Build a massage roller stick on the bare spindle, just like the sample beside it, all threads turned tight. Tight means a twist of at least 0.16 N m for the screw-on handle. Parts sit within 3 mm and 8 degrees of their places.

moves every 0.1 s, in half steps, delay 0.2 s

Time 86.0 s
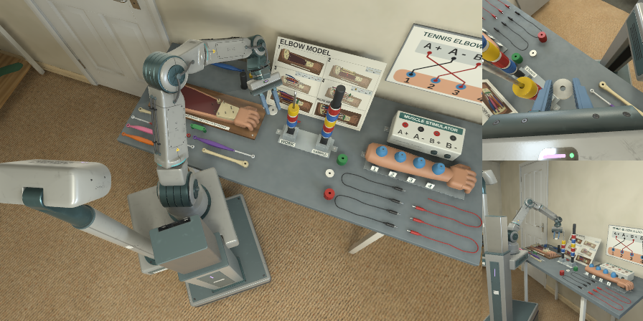C567 R504768413529573437409500459032e429687396

R550424530498482499500
R544436521498484499500
R534450517498488499500
R522466514499494497500
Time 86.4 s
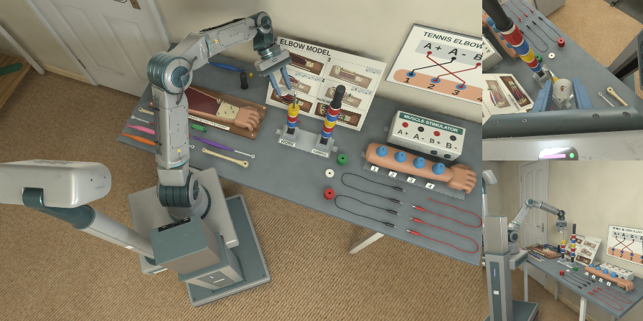C567 R514751421536572441415500448032e432686395

R511480509
R504490505
R503496502500498500500
hold
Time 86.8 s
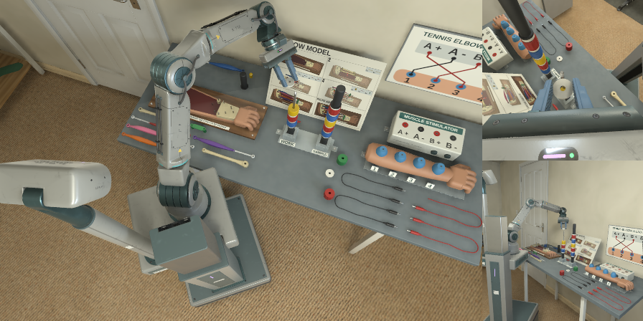C567 R518745424539571442417501444032e434687395

hold
hold
R506500487
R514498475
R518498469
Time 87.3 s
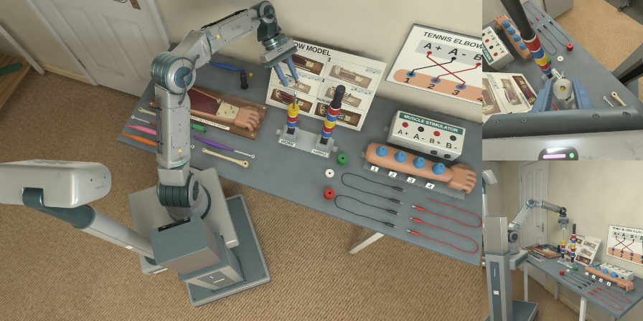C567 R518745424540571442417501444032e434687395

R517500473e500496496
R512502482
R508504488
R505504492
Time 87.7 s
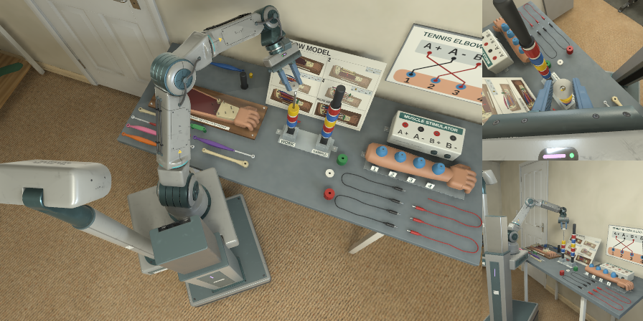C567 R522744418540571442417501444032e435685393

R503504495
R500506500
R500508500
R500512500
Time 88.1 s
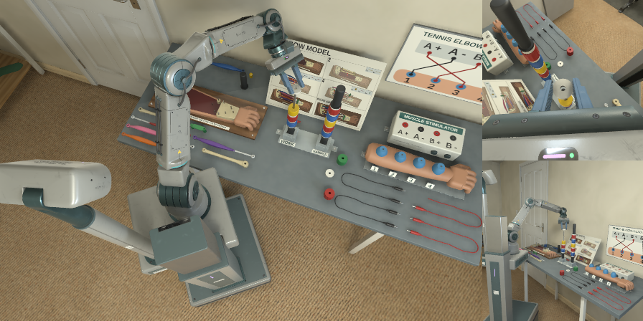C567 R523745416540571442417501444032e435685393

R500512500
hold
hold
R498500499
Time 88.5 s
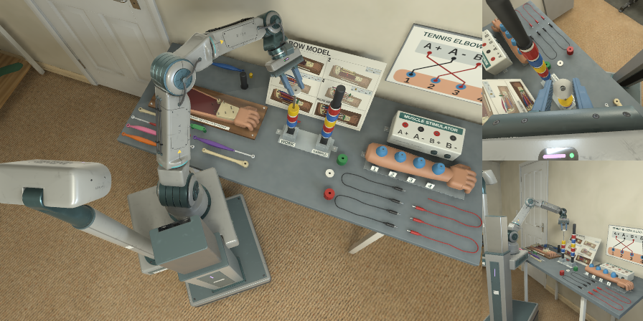C567 R523748416540571442417501444032e435686393

hold
R500500500
R503504499508500505500
R502508497515500510500
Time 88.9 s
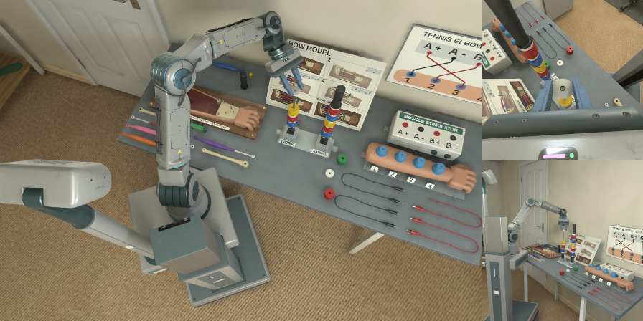C567 R523748416540571442417500444032e435686393

R503514495512500508500
R501522498
R498532503495500497500
R498540503490500493500
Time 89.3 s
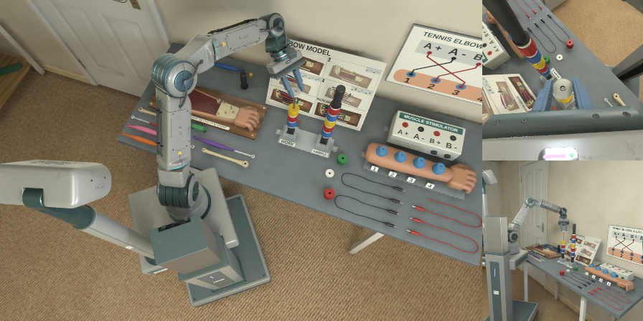C567 R523749415537577447417501444032e436684391

R498554503490500493500
R499564502492500495500
R500566500
R499560502498500499500
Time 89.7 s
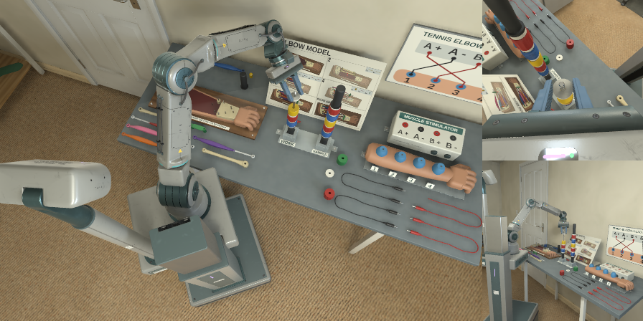C567 R523758416539573443417501444032e436687396

R500546500
R500532500
R498520499
R500512500
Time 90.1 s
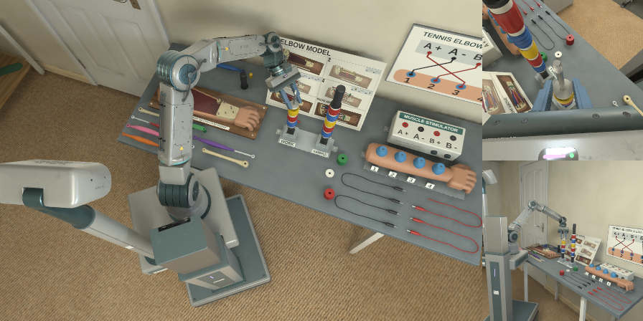C567 R523770416540571442417500444032e436692401

hold
hold
R500502500500500500526
hold
